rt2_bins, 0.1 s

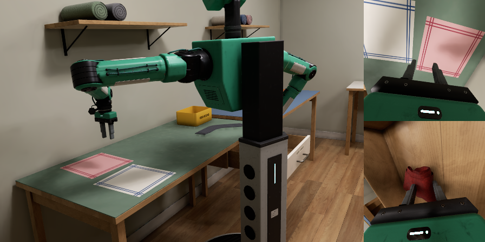R 278 -553 704, 16 -43 -89, -30 84 -46, 45. L 436 480 970, -1 0 -100, 94 34 -1, 44. Base. Camera -1016 1015 1387, 81 -54 -24, -57 -82 -6

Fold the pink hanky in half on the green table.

0 127 132 136 128 128 128 151 128 128 128 128 128 128 152 128 128 128
